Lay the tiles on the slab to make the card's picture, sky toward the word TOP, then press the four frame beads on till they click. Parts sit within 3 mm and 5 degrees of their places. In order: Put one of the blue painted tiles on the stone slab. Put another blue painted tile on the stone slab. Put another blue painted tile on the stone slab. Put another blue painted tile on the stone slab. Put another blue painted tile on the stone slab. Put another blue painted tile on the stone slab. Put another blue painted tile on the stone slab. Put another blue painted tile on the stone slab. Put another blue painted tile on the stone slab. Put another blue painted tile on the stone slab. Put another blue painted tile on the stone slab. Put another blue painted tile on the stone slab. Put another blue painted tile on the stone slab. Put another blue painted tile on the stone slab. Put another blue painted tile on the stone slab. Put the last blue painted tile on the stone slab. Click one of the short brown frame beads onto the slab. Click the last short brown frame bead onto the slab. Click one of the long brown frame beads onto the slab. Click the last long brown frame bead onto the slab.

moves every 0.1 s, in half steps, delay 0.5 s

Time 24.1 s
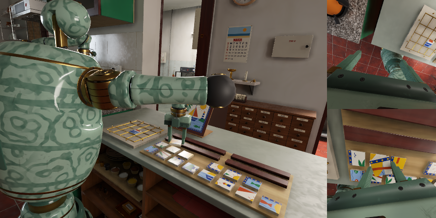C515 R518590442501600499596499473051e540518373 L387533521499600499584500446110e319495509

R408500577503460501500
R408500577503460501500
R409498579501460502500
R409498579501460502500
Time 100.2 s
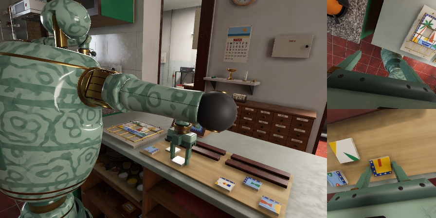C515 R523600418500600499579499439059e533526349 L387533521499600499584500446110e319495509

R500500500500500500504
hold
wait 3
R498484501
R495468502
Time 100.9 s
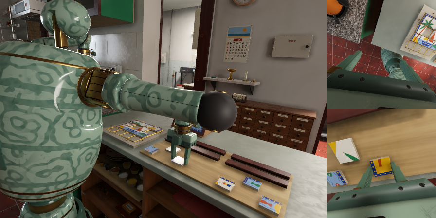C515 R523600418500600499579499439051e533526349 L387533521499600499584500446110e319495509

R479458516
R457456535
R434470557
R418486571
R411494576e525530623
R411498576e514526632
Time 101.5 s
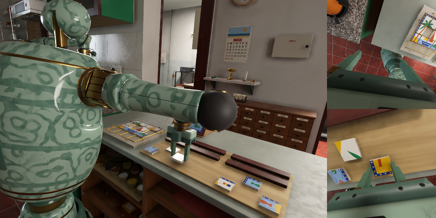C515 R522595419501600499579499438051e532525349 L387533521499600499584500446110e319495509

R411500576500500500500
R411500576
R411498576
R411498576501502502500
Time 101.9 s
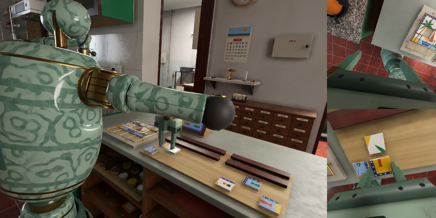C515 R507590432501600499579499438051e538530364 L387533521499600499584500446110e319495509

R411498576
R411500576
R411500576
R411498576
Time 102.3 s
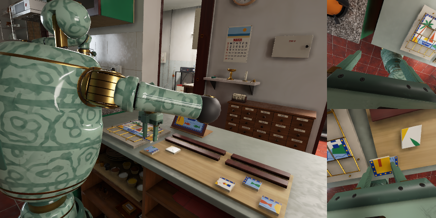C515 R488590449501600499578499438051e538536394 L387533521499600499584500446110e319495509

R412498577
R414500577
R415502574503502501500
R422504569
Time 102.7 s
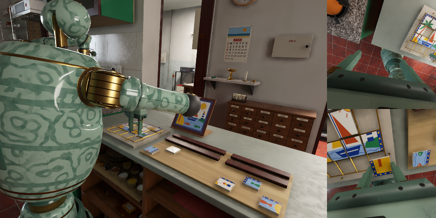C515 R468590466500600498578499437051e528539421 L387533521499600499584500446110e319495509

R439508554
R458510539
R481506520
R496502506
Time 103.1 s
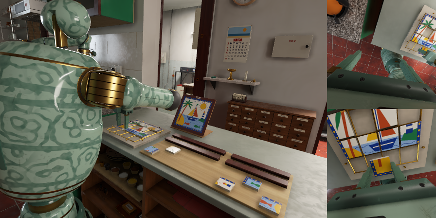C515 R451590481499600498578499437051e511540442 L387533521499600499584500446110e319495509

hold
hold
R500518500
R501536502
